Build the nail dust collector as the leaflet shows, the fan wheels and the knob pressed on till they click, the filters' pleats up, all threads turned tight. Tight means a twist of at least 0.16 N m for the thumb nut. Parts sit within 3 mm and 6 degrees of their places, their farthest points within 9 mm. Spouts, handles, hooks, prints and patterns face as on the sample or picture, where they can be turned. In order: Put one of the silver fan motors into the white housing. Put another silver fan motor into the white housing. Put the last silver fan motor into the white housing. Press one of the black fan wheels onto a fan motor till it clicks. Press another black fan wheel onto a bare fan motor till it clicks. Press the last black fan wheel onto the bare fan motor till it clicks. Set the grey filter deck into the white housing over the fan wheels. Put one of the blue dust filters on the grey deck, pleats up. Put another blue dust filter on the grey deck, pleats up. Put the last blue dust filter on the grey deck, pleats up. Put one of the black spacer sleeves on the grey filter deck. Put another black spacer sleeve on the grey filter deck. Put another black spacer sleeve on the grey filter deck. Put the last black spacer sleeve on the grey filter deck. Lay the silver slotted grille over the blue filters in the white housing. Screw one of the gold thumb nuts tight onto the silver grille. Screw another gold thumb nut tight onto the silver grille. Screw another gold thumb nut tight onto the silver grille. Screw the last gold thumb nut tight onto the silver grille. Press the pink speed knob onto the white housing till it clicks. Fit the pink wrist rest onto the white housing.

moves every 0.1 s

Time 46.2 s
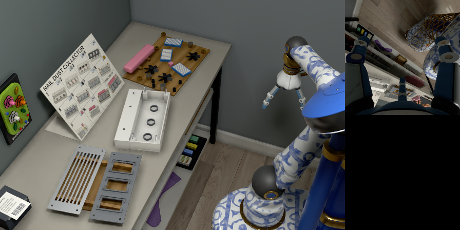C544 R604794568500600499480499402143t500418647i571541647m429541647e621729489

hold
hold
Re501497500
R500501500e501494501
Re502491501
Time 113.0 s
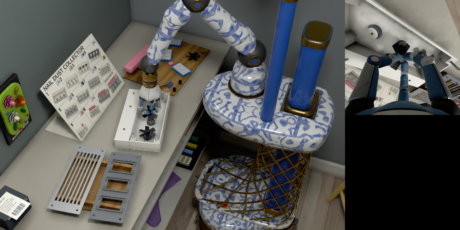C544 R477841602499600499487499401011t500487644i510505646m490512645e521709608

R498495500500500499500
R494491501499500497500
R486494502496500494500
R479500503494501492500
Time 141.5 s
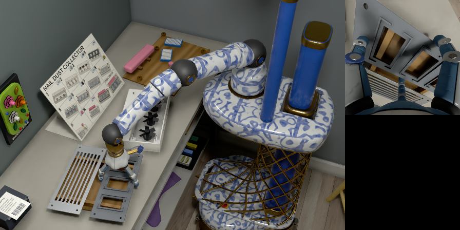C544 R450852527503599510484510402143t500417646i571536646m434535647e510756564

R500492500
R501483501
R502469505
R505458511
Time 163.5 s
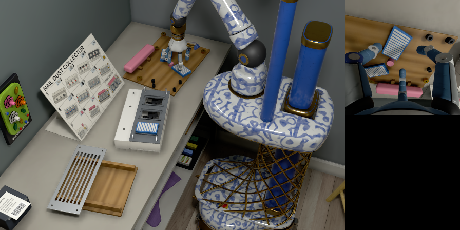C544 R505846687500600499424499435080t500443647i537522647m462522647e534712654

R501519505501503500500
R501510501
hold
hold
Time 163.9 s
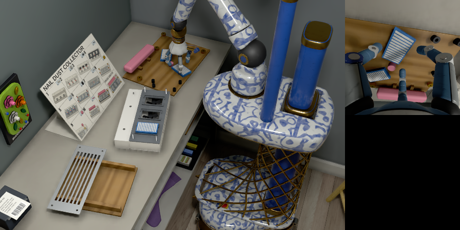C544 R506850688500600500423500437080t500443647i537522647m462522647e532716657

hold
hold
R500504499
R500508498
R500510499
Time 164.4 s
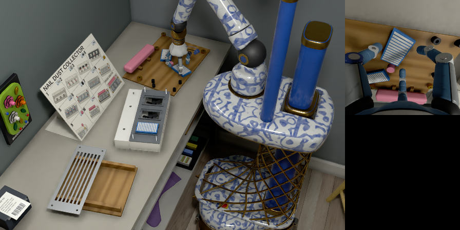C544 R506852688500600500423500437080t500443647i537522647m462522647e531717657

R500510499
R501509499
R501507500
R500505500
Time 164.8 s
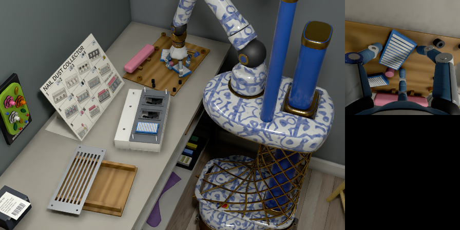C544 R506856688500600500423500437080t500443647i537522647m462522647e530720659

R500503500
hold
hold
R500500500t500512500i494497500m506497500
hold
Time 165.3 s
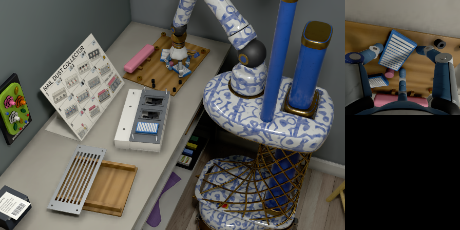C544 R506856688500600500423500437077t500446647i537521647m463521647e530720659

Rt500512500i494497500m506497500
Rt500511499i496497499m505497499
Rt500512499i494495499m506495499
Rt500511498i494493498m506493498
Ri495492498m505492498
Ri496491498m504491498
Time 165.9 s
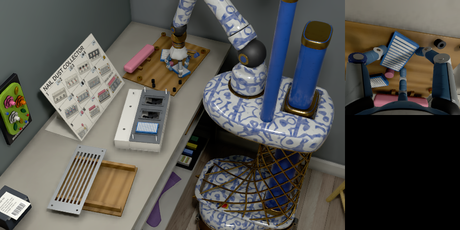C544 R506856687500600500423500437067t500454647i533520647m467521647e530720659

hold
hold
R500489500500499500500
R500477498500497500500
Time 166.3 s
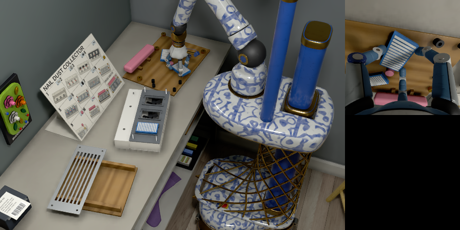C544 R506855688500600500423500436067t500453647i533519647m467520647e530719659

R497465491500495500500
R494459483500493500500
R489461471500491500500
R486468460500489500500
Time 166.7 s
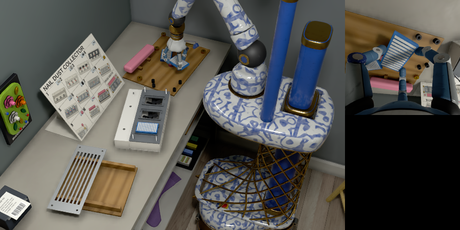C544 R503837678499600500431500427067t500453647i533519647m467520647e536708649

R483478452499489500500
R482486449499488500500
R481492448499488500500
R481494447499488500500e493494472
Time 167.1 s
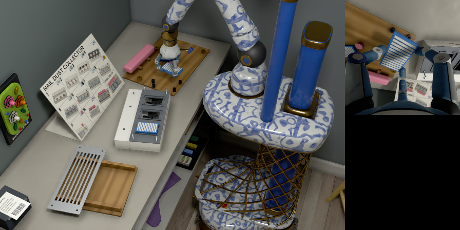C544 R495832657500600500445500417067t500453647i533519647m467520647e537702636

R481495447500488500500e493496473
R480495447500487500500e494497476
R481496447499487500500e495499478
R481496447499488500500
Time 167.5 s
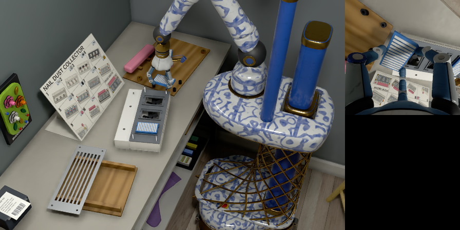C544 R489830637500600500459500409067t500453647i533519647m467520647e534700625

R481496447499488500500
R481496447499488500500
R482498448499489500500
R482501450500490500500
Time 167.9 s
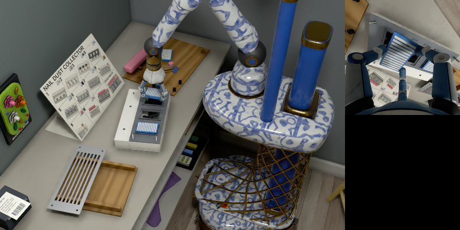C544 R481829614500600500475500403067t500453647i533519647m467520647e531701616

R485507457500491500500
R488512466499493501500
R492514478499495501500
R496514488
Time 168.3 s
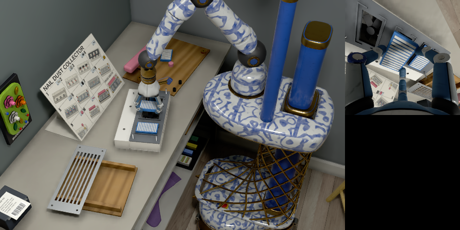C544 R476834599500600500486500401067t500453647i533519647m467520647e525705610

R499509496500499500500
hold
R500500500
hold
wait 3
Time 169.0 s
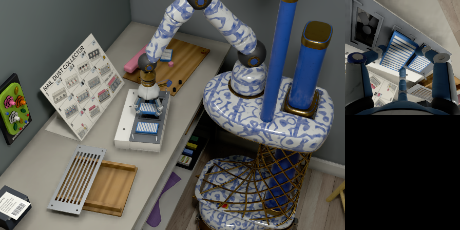C544 R476835598500600500487500401067t500453647i533519647m467520647e523707609

R500506502
R501513503
R501514502
R500511500
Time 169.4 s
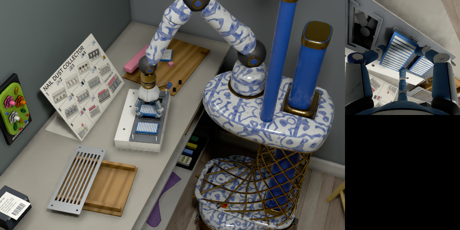C544 R476840599500600500487500401067t500453647i533519647m467520647e521709609

R500508500
R500505500
R500504500
R500503500
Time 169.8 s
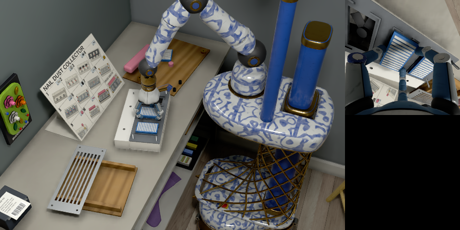C544 R476842599500600500487500401067t500453647i533519647m467520647e519710609

R500503500
R500502500
R500502500m503498500
R500503501i498496499m505496499
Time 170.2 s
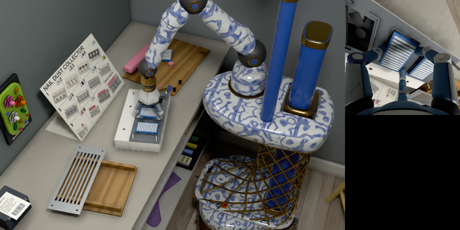C544 R476843599500600500487500401067t500453647i533519646m467520647e519711609

hold
Rm505494499
Ri497495500m504495499
R501502500500499500500
hold
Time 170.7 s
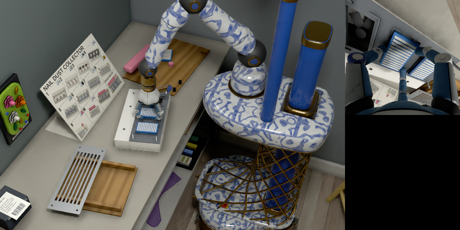C544 R476843599500600499487499401067t500453647i533520646m467520647e518711609

R500502500
Rt500489500i504502500m496502500
Ri505503500m494503500
Rt500489499i506503500
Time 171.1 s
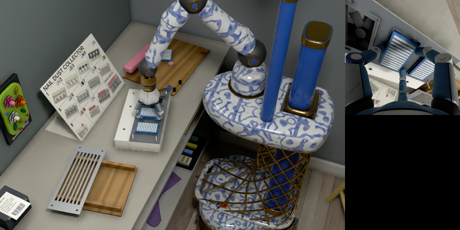C544 R476843599500600499487499401073t500446647i533520645m466521646e518711609

Rt500493500i507504501m493504501
Rt500499500i507504501m498502500
Rt500502500i506504501m501500500
Ri505504501m503498500
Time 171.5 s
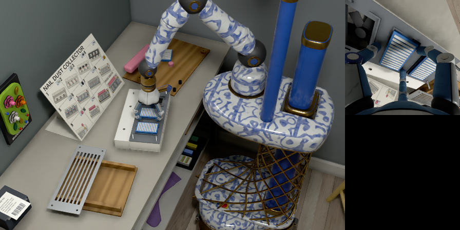C544 R476844599500600499488499401084t500442647i538523646m461524647e518711609

Rt500502500i501501501
Ri498498501
hold
Rm500499499
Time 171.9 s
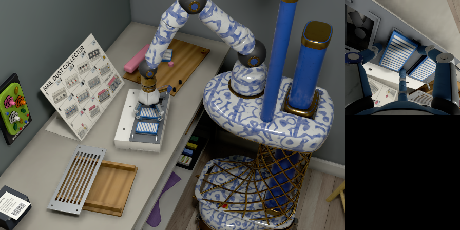C544 R476844599500600500488500401080t500444646i538523647m463522647e518711609

hold
Ri499499500m499500500
R500498500t500504500i498498500m502498500
R500489500t500510500i496497500m504498500
R501479502500501500500t500513500i496497500
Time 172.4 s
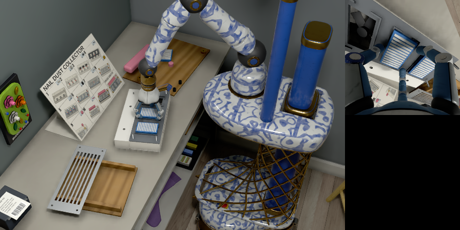C544 R476841599500600500487500401072t500450647i536521647m465520646e519710609

R502471513500506500500t500512500i495497500m504498500
R503470528500512500500t500508500i499499499m500499500
R504479544500517500500t500503500i493496499m506496499
R505491556500519500500t500502500i499499500m501499500
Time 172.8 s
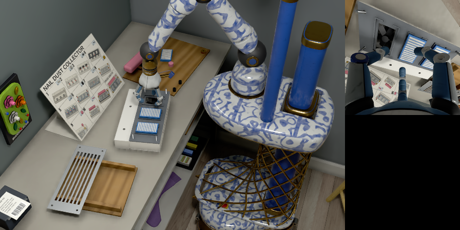C544 R477831610499600500472499404061t500459647i532519646m468518646e527704614

R505502562500521499500i499499500e501501521
R505507563500522499500t500507499i495497499m505497499
R505509562500523500500t500502500i501501500m499501500
R506509562501523500500t500502500i498499500m502499500
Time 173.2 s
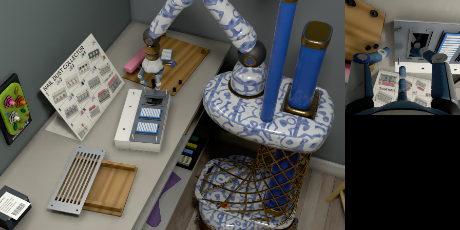C544 R479833639500600499440499420054t500463646i529517646m471517646e527705625

R506510562501524500500i503502501m497502501
R505510561500524500500
R506510562500524500500
R506509562501524500500
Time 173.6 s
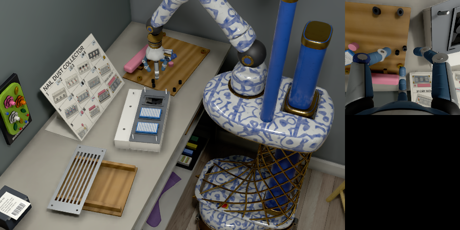C544 R481838665500600499416500446057t500463646i531518647m469518647e525710637

R506509561501524500500
R505509561501524501500
R505509561501523501500
R506510561501522500500e493525526
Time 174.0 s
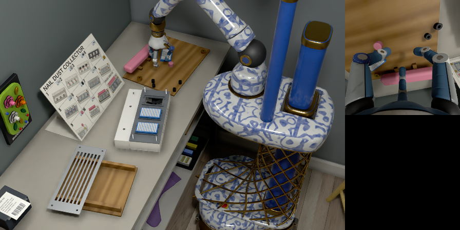C544 R482841688500600499403500474057t500463646i531518647m469518647e522719649

R505510557501520500500e494527525
R505510553501518500500e496527525
R504510545501515501500e498526523
R503511536501511501500
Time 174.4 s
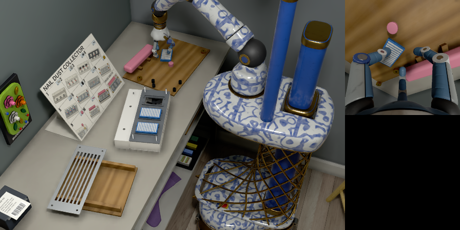C544 R484846710500600499400500500057t500463646i531518647m469518647e520731660

R502511525501508500500
R501510516501505500500
R500506508500503501500
hold
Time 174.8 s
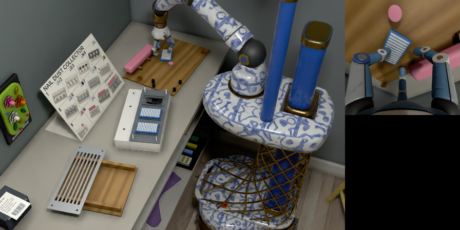C544 R484850718500600499400500510057t500463646i531518647m469518647e520737664

R500500500
hold
Rt500491501
Rt500490501
Rt500490501
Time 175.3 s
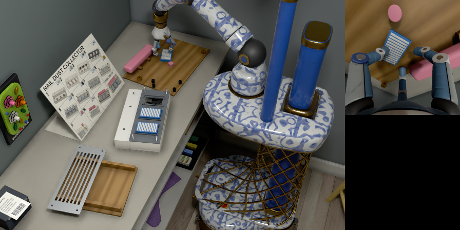C544 R484850718500600499400500509060t500459647i531518647m469518647e520737665

Rt500490500
Rt500490500
Rt500490500
Rt500492499
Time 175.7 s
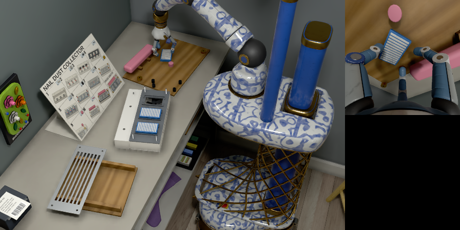C544 R484850718500600499400500509068t500446647i531518647m469518647e520737665

hold
hold
hold
R501504500
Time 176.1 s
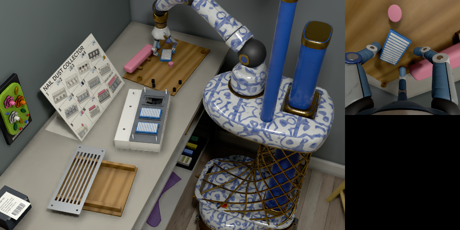C544 R484850718500600499400500509072t500440646i531518647m469518647e520737665

R502508500
R502510500
R501510500
R500509500501500500500
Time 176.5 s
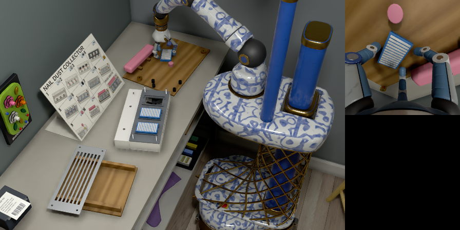C544 R485854718500600499400500509072t500440646i531518647m469518647e520739666

R500507500
R500505500
R500503500
hold
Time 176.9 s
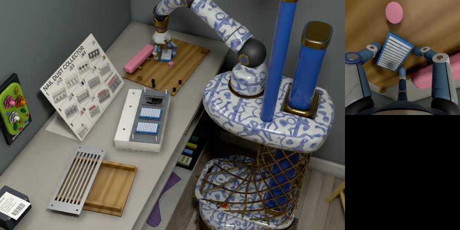C544 R485856718500600500400500509072t500440646i531518647m469518647e519741666

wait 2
Rt500512500i495497500m504498500
hold
Rt500512500m504497500
Rt500511500i495497500m504497500
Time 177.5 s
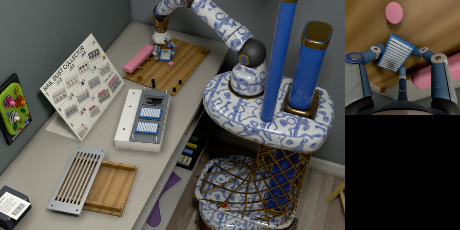C544 R485856718500600500400500509063t500448647i528517647m471517647e519741666

Rt500512499i495496499
Ri494494499m504496500
Ri495492498m505494499
Ri496491498m505492498
Rm505491498
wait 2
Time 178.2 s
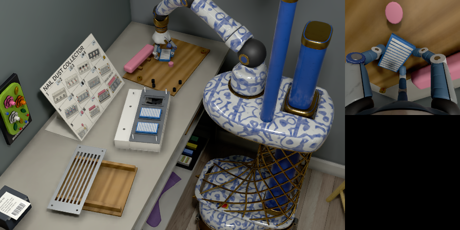C544 R485856718500600500400500509061t500450647i528517648m472517648e519741666

R501489499500498499500
R501478496500495499500
R499469484500490500500
R498467470499485500500
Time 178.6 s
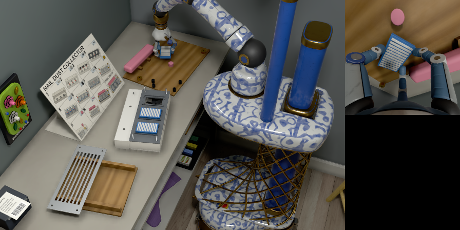C544 R485849716500600500400500502061t500450647i528517648m472517648e521734663

R497471457499481500500
R497479449500479499500
R497485445500477499500
R496488444499476499500
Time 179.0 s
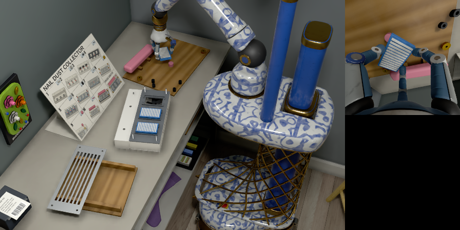C544 R484839695500600501404500472061t500450647i528517648m472517648e524719652

R496490444499475499500
R496491443499475500500
R496492443499474500500e505482473
R497492444500474499500e504484473
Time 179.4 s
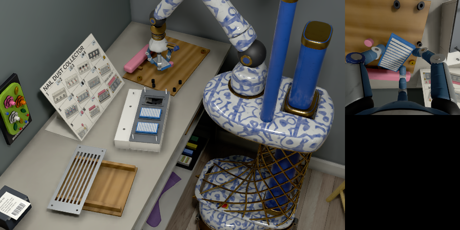C544 R483835672499600500421500439061t500450647i528517648m472517648e527710641

R496491444500475499500e506485475
R496491444499475500500e507487477
R496492444499476500500e506489478
R496492444500476499500
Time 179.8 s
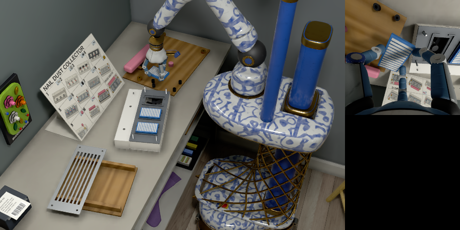C544 R482831648499600500448500414061t500450647i528517648m472517648e530704630

R496494445500478499500
R497498447499479500500
R497503454499483500500
R498508462499486500500
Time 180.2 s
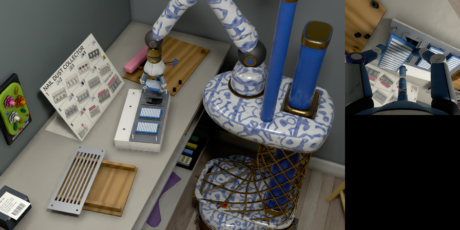C544 R481830628500600500474500403061t500450647i528517648m472517648e530702622

R499513475499490500500
R499514487500493500500
R499509495
hold
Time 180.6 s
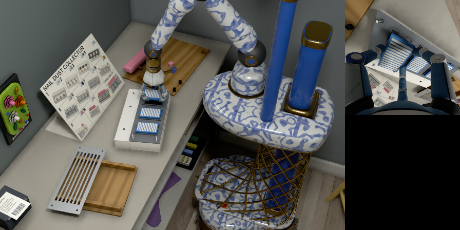C544 R480835619500600500487500401061t500450647i528517648m472517648e526704619

R501500501499500500500
hold
hold
hold
hold
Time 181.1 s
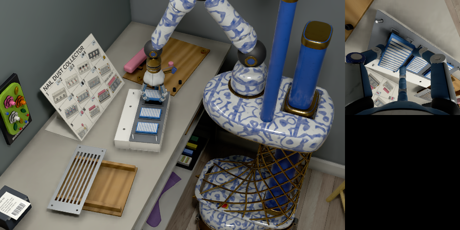C544 R481835619500600499487499401061t500450647i528517648m472517648e526705620

R499506501
R498512502
R498514502
R499511501
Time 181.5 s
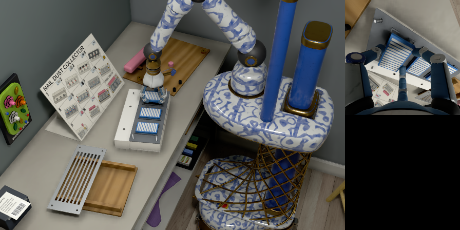C544 R480839620500600499487499401061t500450647i528517648m472517648e523707621

R501508500
R500505500
R500504500
R500503500
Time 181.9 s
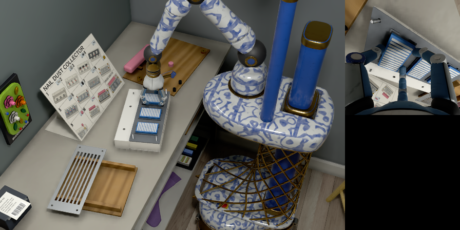C544 R480842619500600499487499401061t500450647i528517648m472517648e522709621

R501503500
R500502500
R500502500
Ri497495499m506496498
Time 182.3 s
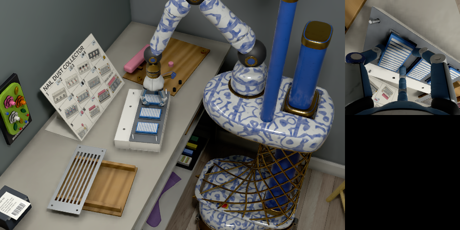C544 R480843619500600499487499401061t500450647i528516647m472516648e521709621

Rm507495498
hold
R500502500m506494498
Rm505493498
Rt500491500i502501500m502496499
Rt500490499i504502500m501497499
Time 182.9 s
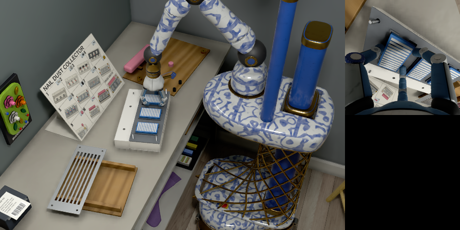C544 R480843619500600499487499401063t500446647i528516647m473516647e521709621

Rt500490499i505503500m499498499
Rt500492499i506504501m497501500
Rt500498500m495504500
Rt500501501i503504501m494506501
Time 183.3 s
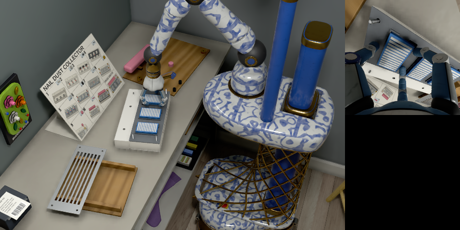C544 R480843620500600499487499401071t500438646i529518646m471517647e521709621

Rt500503501i502503501m496506501
Ri500502501m499504501
Ri498500501m502499500
Ri497499501m503497500
